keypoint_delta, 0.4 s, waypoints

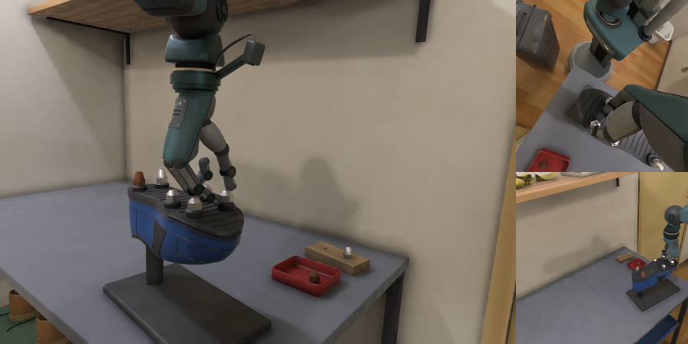R -48 115 498, 47 80 37, -63 60 -49, 4, tips 15 33 125, 16 61 126, 7 43 74. Base. Camera 328, 1 17 98, 100 -4 0

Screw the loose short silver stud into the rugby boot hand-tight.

R484501549531503401530497424t501508498i501493498m500500497 B500500500
